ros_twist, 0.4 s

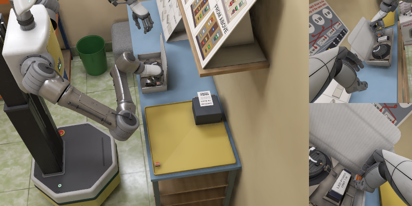R 575 -24 844, 18 -1 -98, 98 -4 18, 8, tips 16 33 135, 17 65 136, 7 48 67, -11 47 60. L 542 306 934, 5 -7 -100, -63 77 -9, 40, tips 14 -23 134, 25 -79 136, 6 -79 136, -11 -79 132. Base. Camera 455 -1254 2170, 5 64 -77, 99 -15 -6

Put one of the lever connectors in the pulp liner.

right_twist: {linear: {x: -0.001, y: 0.001, z: -0.013}, angular: {x: -0.30, y: 0.00, z: -0.05}}
right_gripper: {position: 0.000}
right_thumb: {thumb_x: 0.000, thumb_y: 0.000, thumb_z: 0.000}
right_index: {index_x: 0.000, index_y: 0.000, index_z: 0.000}
right_middle: {middle_x: 0.000, middle_y: 0.000, middle_z: 0.000}
right_ring: {ring_x: 0.000, ring_y: 0.000, ring_z: 0.000}
left_twist: {linear: {x: 0.000, y: 0.000, z: 0.000}, angular: {x: 0.00, y: 0.00, z: 0.00}}
left_gripper: {position: 0.040}
left_thumb: {thumb_x: 0.000, thumb_y: 0.000, thumb_z: 0.000}
left_index: {index_x: 0.000, index_y: 0.000, index_z: 0.000}
left_middle: {middle_x: 0.000, middle_y: 0.000, middle_z: 0.000}
left_ring: {ring_x: 0.000, ring_y: 0.000, ring_z: 0.000}
cmd_vel: {linear: {x: 0.000, y: 0.000}, angular: {z: 0.000}}
